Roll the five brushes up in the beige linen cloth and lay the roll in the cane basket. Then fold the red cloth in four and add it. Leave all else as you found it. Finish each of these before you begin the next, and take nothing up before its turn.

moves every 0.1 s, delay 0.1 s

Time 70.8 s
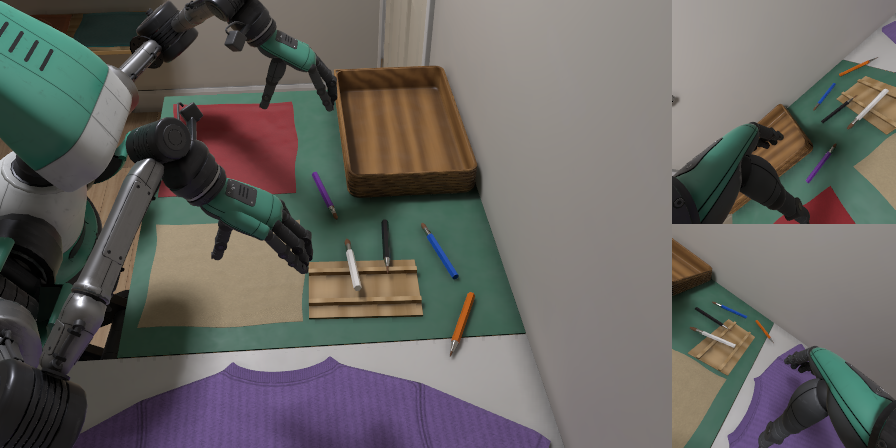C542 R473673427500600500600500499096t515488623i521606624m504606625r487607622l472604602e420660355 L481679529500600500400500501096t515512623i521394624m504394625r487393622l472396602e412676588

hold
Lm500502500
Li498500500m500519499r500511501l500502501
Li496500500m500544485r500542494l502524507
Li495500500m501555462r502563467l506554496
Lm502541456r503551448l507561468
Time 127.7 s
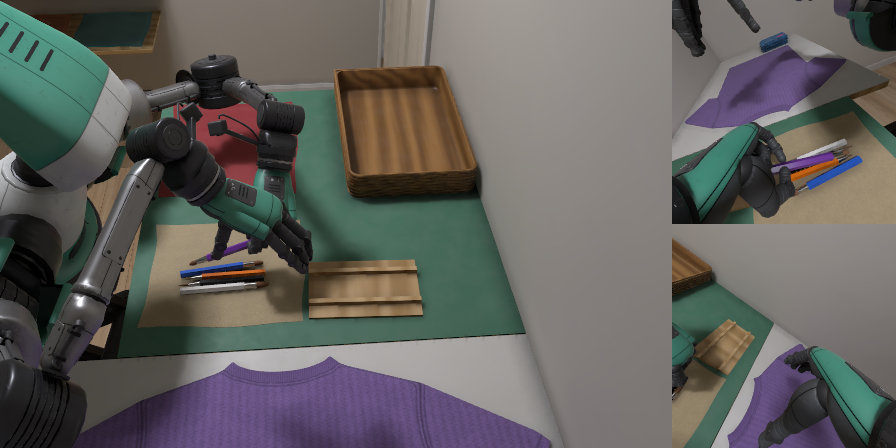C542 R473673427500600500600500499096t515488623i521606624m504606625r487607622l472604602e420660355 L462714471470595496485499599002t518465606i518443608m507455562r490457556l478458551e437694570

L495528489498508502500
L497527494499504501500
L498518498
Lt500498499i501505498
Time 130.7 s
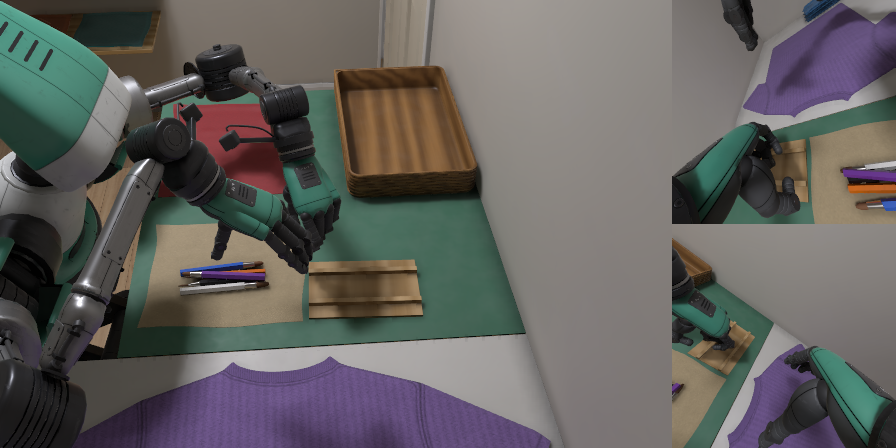C542 R473673427500600500600500499096t515488623i521606624m504606625r487607622l472604602e420660354 L486706468498600500452499588022t517479607i517428608m506456574r490460566l478461559e443684563

hold
L499499500
hold
hold
Lt500500501i499499502m500500501
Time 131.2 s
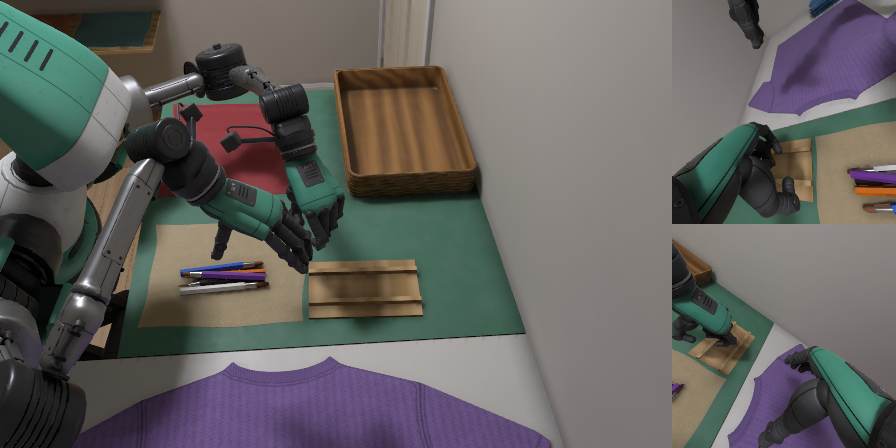C542 R473673427500600500600500499096t515488623i521606624m504606625r487607622l472604602e420660355 L487705469500600500450500587022t517479607i517428608m506456574r490460566l478461559e442684563

Lt501505508i499492510m500499512r500500503l501500502
Lt501516516i501480516m499489532r499499525l502502515
L500500500t501527515i503473513m498459546r498474550l499490538
Lt498527508i504479506m498446538r496444551l494460546
Lm499456518r499443530l491435527
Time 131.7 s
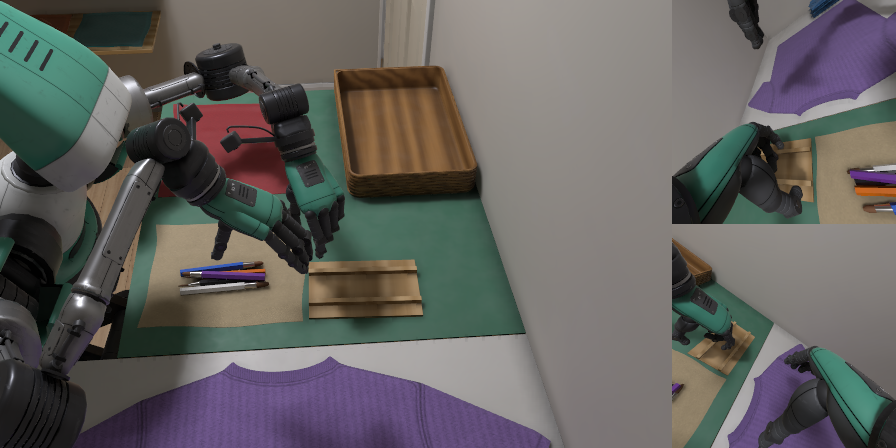C542 R473673427500600500600500499096t515488623i521606624m504606625r487607622l472604602e420660354 L487705469500600500450500587042t518489619i516412622m505452598r489461581l480463569e443684563

Lt498507499i502495499m500473503r500462506l494446505
Lt499502499m500487499r501481498l499471493
Lr500490498l501491495
hold
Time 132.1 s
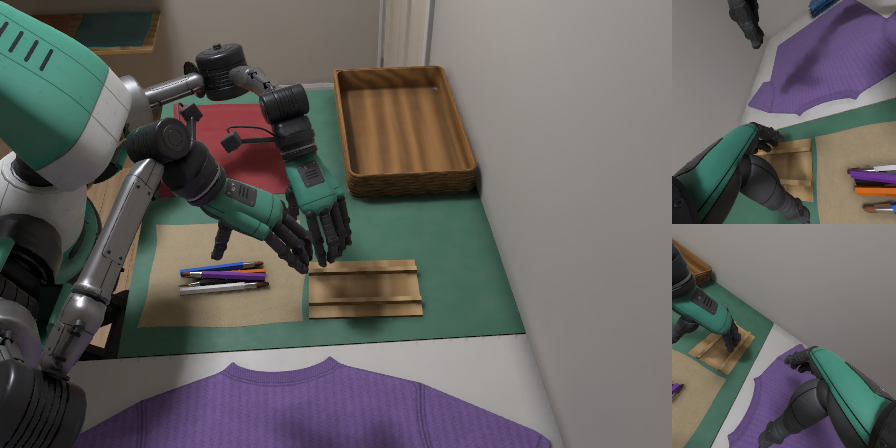C542 R473673427500600500600500499096t515488623i521606624m504606625r487607622l472604602e420660354 L488705469500600500450500587096t516511623i520395624m504396626r488399623l471399604e443684563

hold
Lr500499500 B498500500
B489500502
B475499505
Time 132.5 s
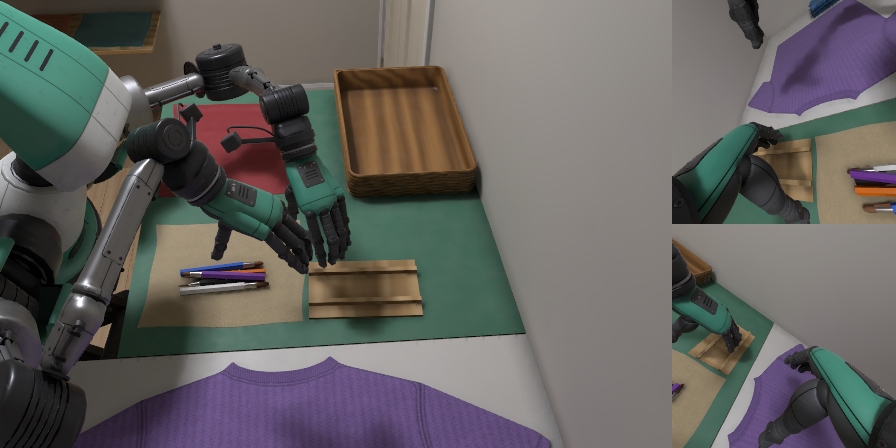C542 R473674427500600500600500499096t515488623i521606624m504606625r487607622l472604602e420660355 L487706469499600500450500587096t515512623i521394624m504394625r488393621l473399604e442684563

B459498507
B447498509
B439498510
B435497512
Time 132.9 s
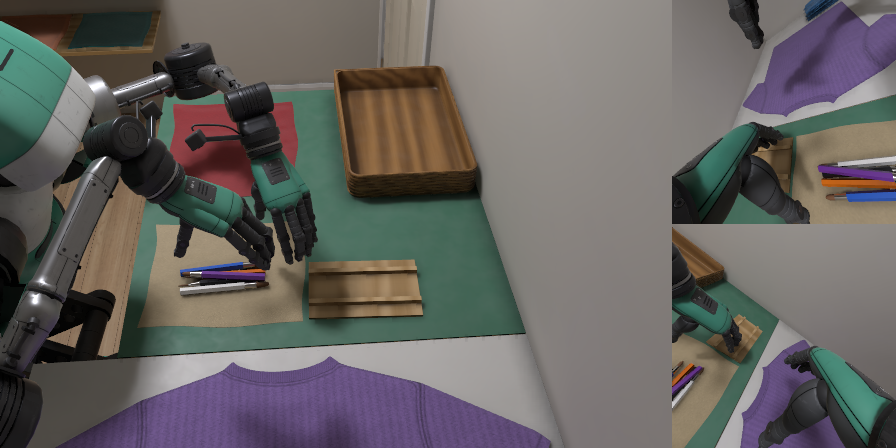C542 R457673429500600500600500502096t515488623i521606624m504606625r487607622l472604602e408660355 L470705471499600500449500586096t515512623i521394624m504394625r488393622l473399604e427684564

B436497511
B442497511
B451498508
B464499507
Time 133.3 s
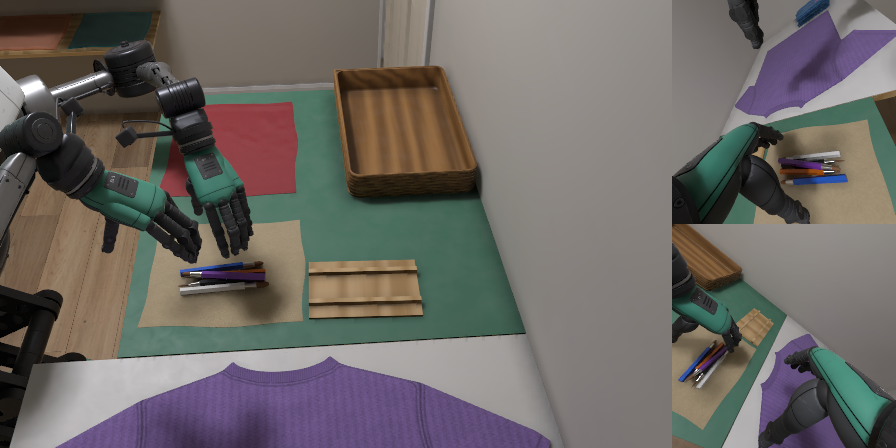C542 R432673431500600500600500505096t515488623i521606624m504606625r487607622l472604602e386660356 L445705473500600500446500584096t515512623i521394624m504394625r488393622l473398604e398684565

B478500504
hold
hold
hold
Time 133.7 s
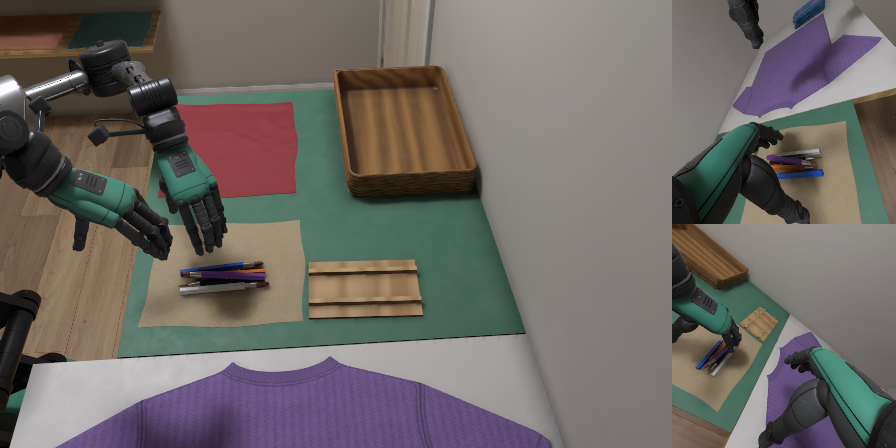C542 R425673432500600500600500506096t515488623i521606624m504606625r487607622l472604602e377660356 L437705474500600500445500584096t515512623i521394624m504394625r488393622l473398604e386684566

hold
hold
hold
hold
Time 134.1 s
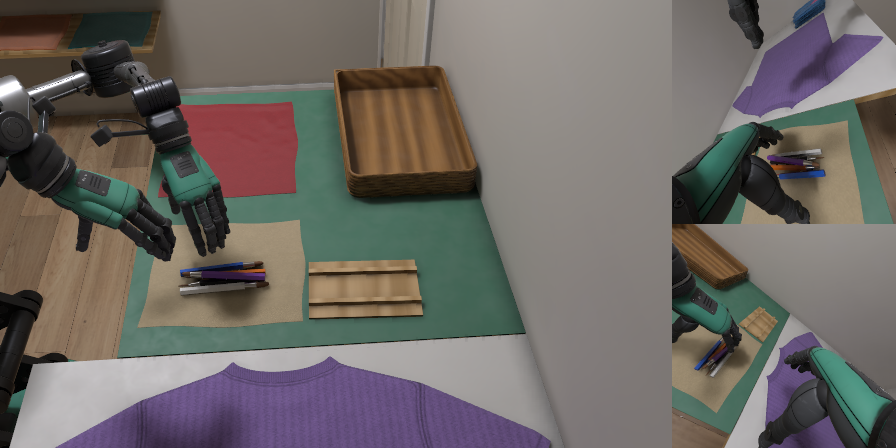C542 R426673431500600500600500506096t515488623i521606624m504606625r487607622l472604602e378660356 L437705474500600500445500584096t515512623i521394624m504394625r488393622l473398604e387684566

hold
hold
hold
hold
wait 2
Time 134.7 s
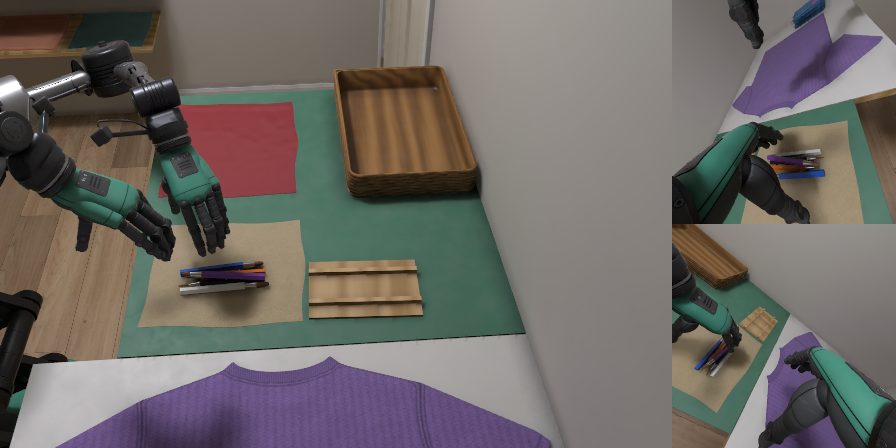C542 R426673431500600500600500506096t515488623i521606624m504606625r487607622l472604602e377660356 L438705474500600500445500584096t515512623i521394624m504394625r488393622l473398603e387684566

hold
R499500501
R498501503503500501500
R497503508506500503500 Ll499498499
R495505512510500505500
R493506518515501507500e497502497 Ll499498499
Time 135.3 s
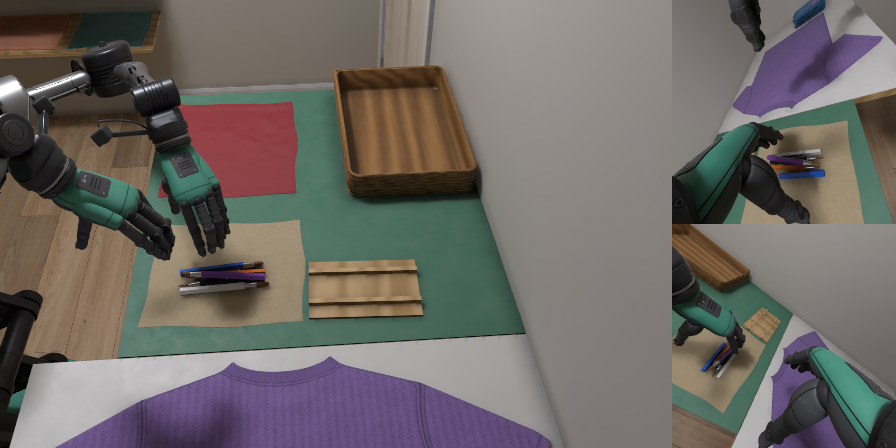C542 R425674434497600505600502506096t515488623i521606624m504606625r487607622l472604602e377660356 L438705474500600500445500584096t515512623i521394624m504394625r488393622l473397603e387684566

R490506523519502510500e496504495
R487503527523502513500e497506495
R484502531527503517500e497508494
R482496534532506520500e495508493
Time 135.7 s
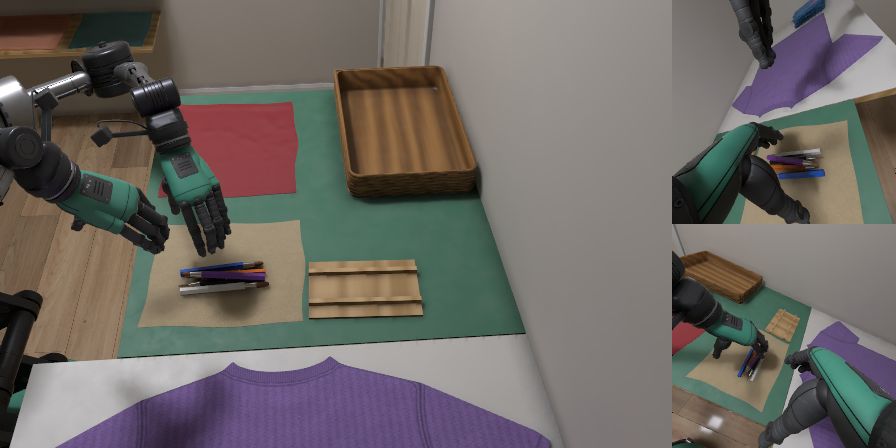C542 R420676444483593532599516506096t515488623i521606624m504606625r487607622l472604602e377662354 L438706474499600500445500584096t515512623i521394624m504394625r488393622l472396602e387684566

R480490535535509525500e494509492
R480482534538511530500e495513492
R483473532540513535500e494512492
R488464528542515540500e493513491
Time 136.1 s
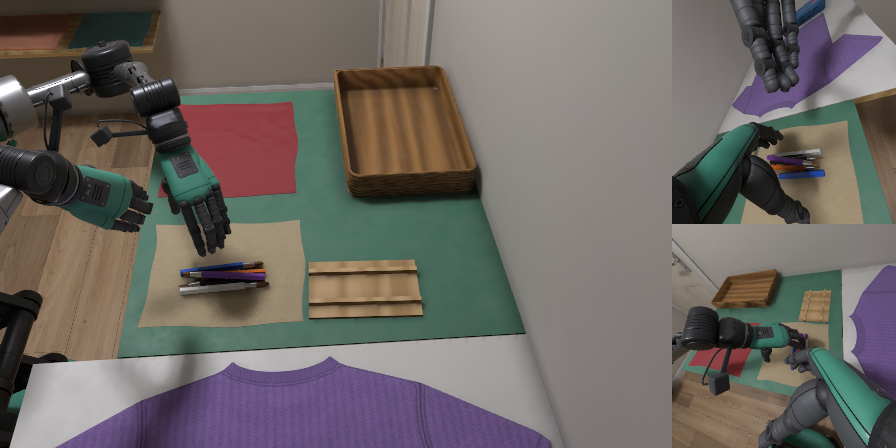C542 R412670460462557573588547509096t515488623i521606624m504606625r487607622l472604602e375665352 L438706474500600500445500584096t515512623i521394624m504394625r488393622l472396602e387684566

R496455521544517545500e491512491
R506450511545518551500e491514491
R520447499546520556500e490514491
R534449487546520561500e489512492
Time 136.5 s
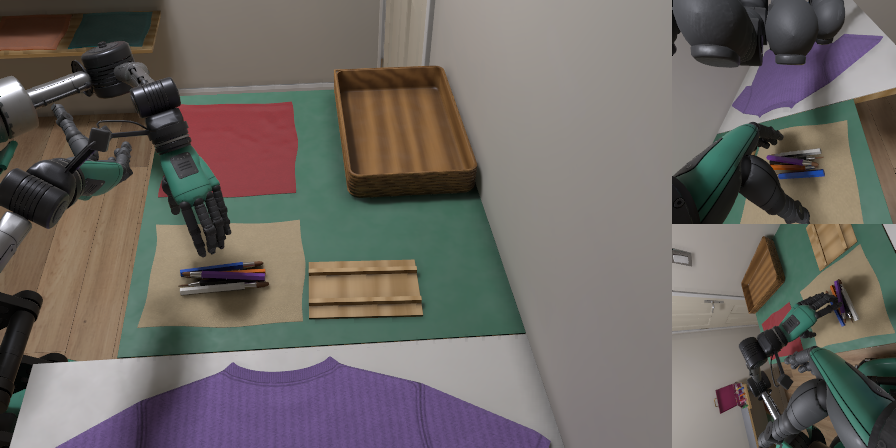C542 R412649468471481594549581532096t515488623i521606624m504606625r487607622l472604602e372670349 L438706474499600500445500584096t515512623i521394624m504394625r488393622l472396602e387684566

R545457475547520566500e488513491
R553469466548518570500e490513492
R554482464548515572500e492509493
R545494471547511572500
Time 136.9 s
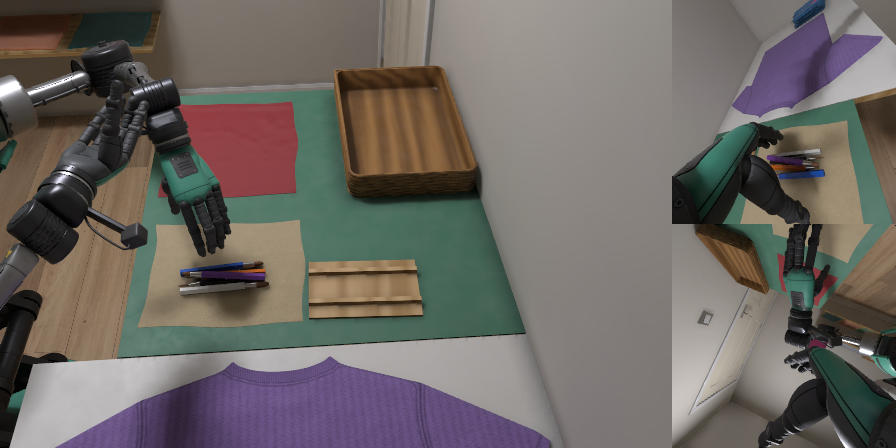C542 R433632457539431561491563577096t515488623i521606624m504606625r487607622l472604602e368675345 L438705474499600500445500584096t515512623i521394624m504394625r488393622l472396602e387684566

R531505482545506571500
R518513494543503569500
R510521501541503566500e505491505
R506527501539506563500e505489505
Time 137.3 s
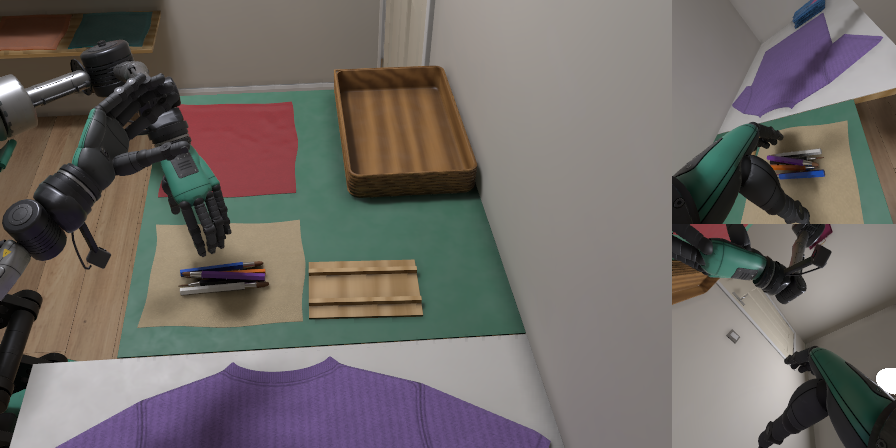C542 R447636449594476524472485595096t515488623i521606624m504606625r487607622l472604602e368675345 L438705474500600500445500584096t515512623i521394624m504394625r488393622l472396602e387684566

R506530496536511558500
R507531489531516552500
R507529484525519545500
R503528481520521539500e511498507
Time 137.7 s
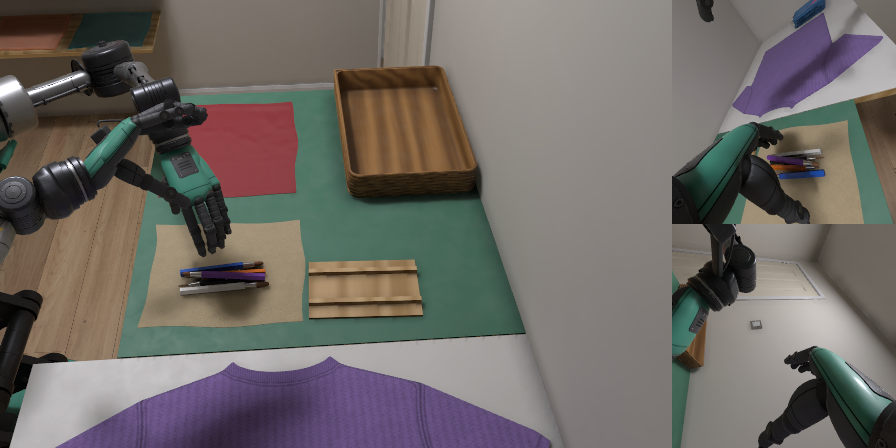C542 R449651446590543512519437576096t515488623i521606624m504606625r487607622l472604602e371671347 L438705474499600500445500584096t515512623i521394624m504394625r488393622l472396602e387684566

R498527481517522536500e513501507
R493527481514521534500e513503507
R489526483511520532500e512501507
R484525484509519529500e510501506
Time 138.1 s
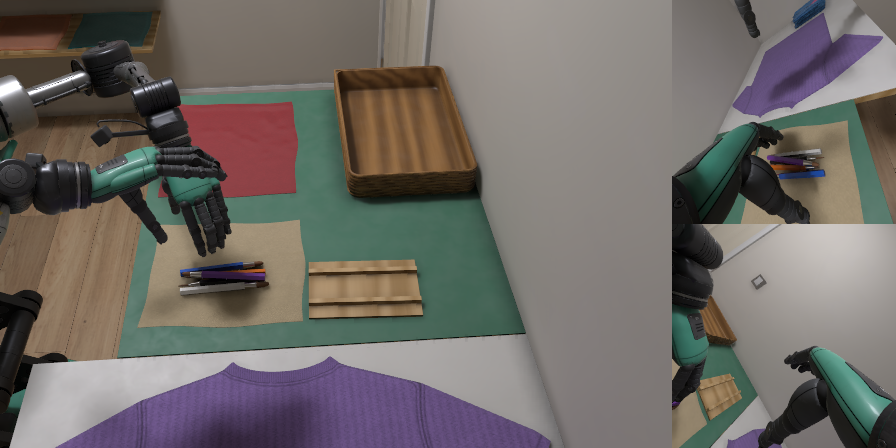C542 R447664439561579505568445549096t515488623i521606624m504606625r487607622l472604602e375671350 L438705474500600500445500584096t515512623i521394624m504394625r488393622l472396602e387684566

R481522486507518527500e509499506
R479519486505516524500e508500505
R478516487503514522500e507501505
R479514489501512519500e508501506
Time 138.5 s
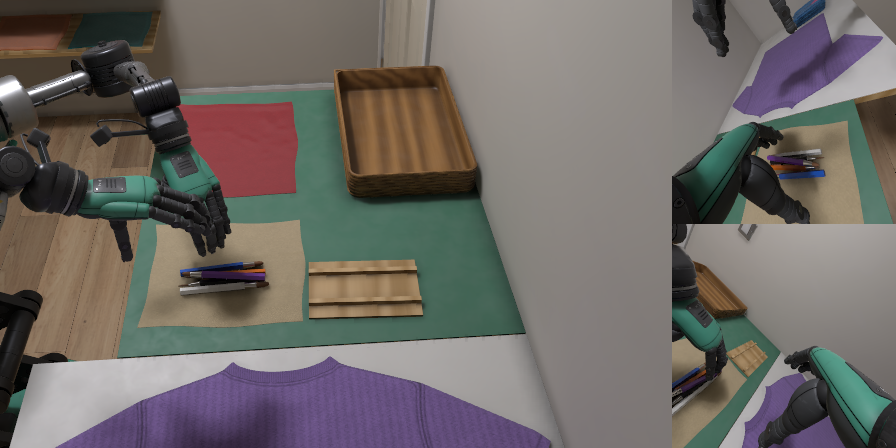C542 R438673433530595503592471525096t515488623i521606624m504606625r487607622l472604602e378672352 L438705474500600500445500584096t515512623i521394624m504394625r488393622l472396602e387684566

R481510490500511517500e507500505
R483508491500509514500e505500504
R485506492499507512500e505502503
R488504494499506509500
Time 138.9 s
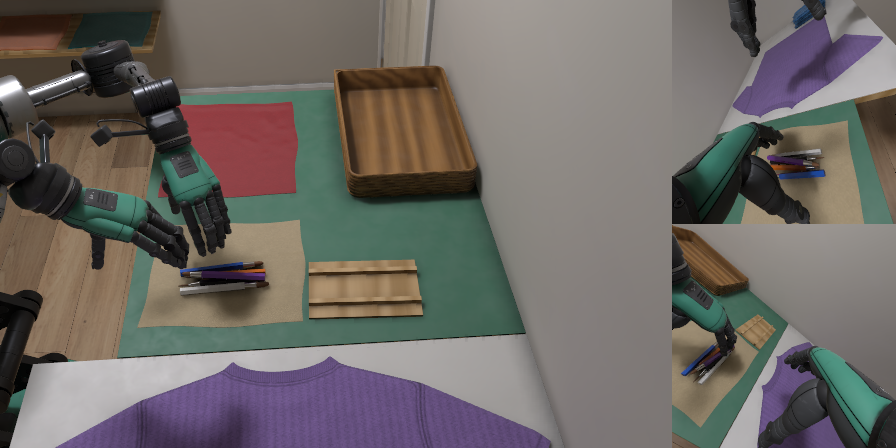C542 R430678429508600501599492511096t515488623i521606624m504606625r487607622l472604602e380672354 L438705474500600500445500584096t515512623i521394624m504394625r488393622l472396602e387684566

R491503496499504506500
R495501498500503503500
R497500499
hold
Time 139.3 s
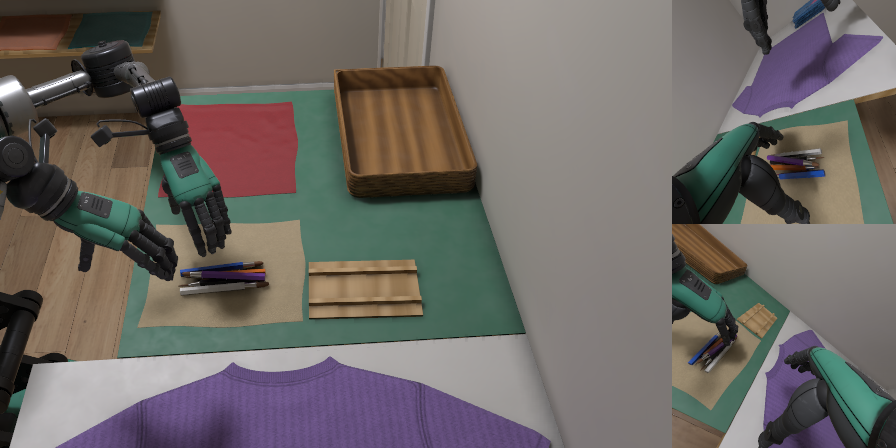C542 R426679427500600500600500506096t515488623i521606624m504606625r487607622l472604602e381672354 L438705474500600500445500584096t515512623i521394624m504394625r488393622l472396602e387684566

hold
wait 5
R500510505t500501500i500499500m500499500r500499500l500499500 L508502494500493500500t500496501i500503501m500501500r500501500l500501500
R500520510t500506501i500494501m500493500r500493500l500495503 L517505488500485500500t500487501i500511501m500507500r500507500l500505503
R500526513499499501500t500511501i500489501m500488500r500488500l500492504 L522506484500481500500t500483501i500516501m500512500r500512500l500508504
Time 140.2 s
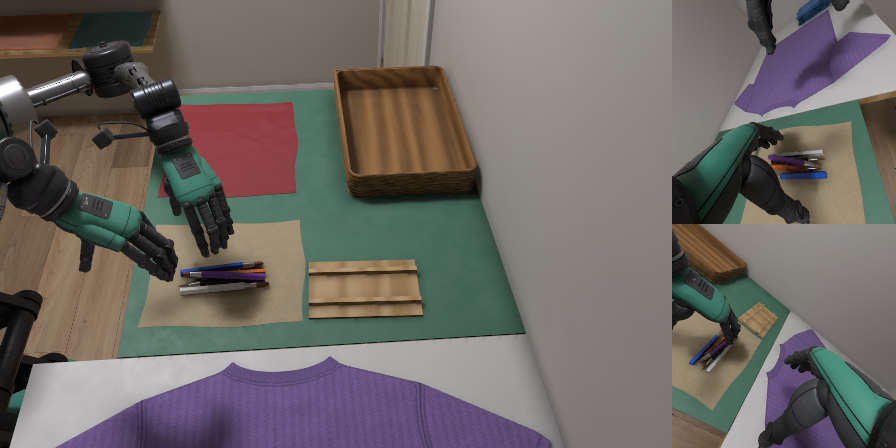C542 R426681429500600500600500506096t515489623i521604625m504606625r487606622l472603603e381673354 L439706473499600500440500580096t515510623i521396625m504394625r488394622l472397603e387684565

R500525513t500515501i500486501m500488500r500488500 L522505484500480500500t500485501i500513500m500512500r500512500
R499525513t500513500i500488500m500488500r500488500l501493503 L521505485500480499500t500487500i500511500m500512500r500512500l501507503
R499525513t500512500i500489500m500488500r500488500l501494503 L521506485500480499500t500487500i500512500m500512500r500512500l501506503
R499526513t500513500i500489500m500488500r500488500l500490503 L521506485500481499500i501512500m500512500r500512500l500511503
